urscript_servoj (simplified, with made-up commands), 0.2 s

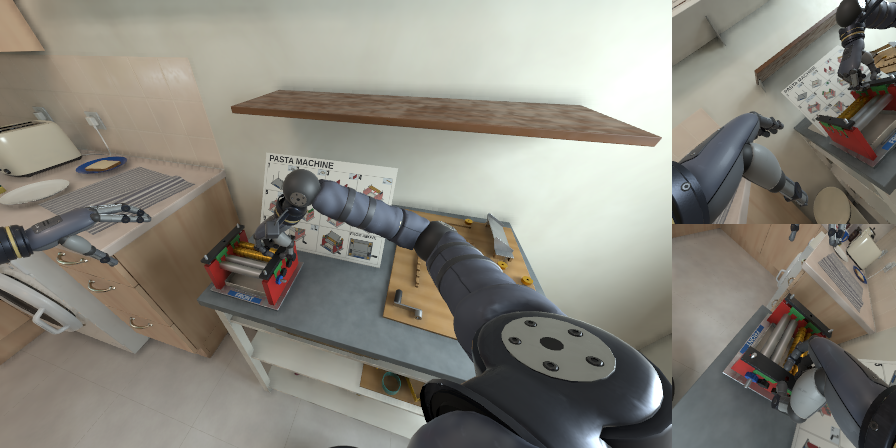R joints 60 41 -50 107 65 -85 13, 534 -143 117, -10 -9 -99, 76 64 -13, 9, tips 18 30 106, 18 63 108, 6 45 65, -10 42 57, -22 42 52. L joints 66 26 -34 53 107 -71 -63, 703 140 194, 19 -54 -82, -27 78 -57, 96, tips 15 12 123, 21 -106 124, 4 -106 125, -13 -107 122, -28 -104 102. Torso joints 683. Base. Head -33 39. Camera 122 -47 546, 65 -43 -63, -55 -84 0
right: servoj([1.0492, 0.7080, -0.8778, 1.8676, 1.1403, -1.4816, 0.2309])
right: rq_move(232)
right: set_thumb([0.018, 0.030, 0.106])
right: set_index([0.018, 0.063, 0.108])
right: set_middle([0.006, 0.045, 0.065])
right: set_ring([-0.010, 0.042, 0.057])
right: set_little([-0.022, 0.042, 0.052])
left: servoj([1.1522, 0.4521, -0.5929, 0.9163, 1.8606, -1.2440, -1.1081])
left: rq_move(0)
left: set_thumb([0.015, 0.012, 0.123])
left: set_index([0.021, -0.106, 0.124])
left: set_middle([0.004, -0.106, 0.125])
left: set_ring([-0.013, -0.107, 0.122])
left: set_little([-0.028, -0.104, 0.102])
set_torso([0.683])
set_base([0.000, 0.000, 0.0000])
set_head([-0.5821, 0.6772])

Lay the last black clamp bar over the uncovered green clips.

right: servoj([1.0437, 0.7114, -0.8779, 1.8690, 1.1387, -1.4768, 0.2289])
right: rq_move(255)
right: set_thumb([0.018, 0.032, 0.105])
right: set_index([0.019, 0.058, 0.106])
right: set_ring([-0.010, 0.041, 0.058])
right: set_little([-0.021, 0.042, 0.052])
set_base([0.000, 0.000, 0.0003])
set_head([-0.5803, 0.6775])
